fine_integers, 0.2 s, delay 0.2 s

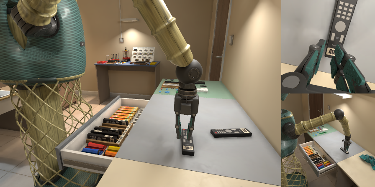R 760 -448 877, 0 0 -100, 98 -18 0, 24. Base. Camera 658 -1017 1214, -10 94 -31, 99 10 -1
75975,-44783,87667,-24084,-20117,-9,2371,0,0,0

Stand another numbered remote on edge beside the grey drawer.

77783,-46423,87719,-23443,-21014,-93,2371,-5,0,-2
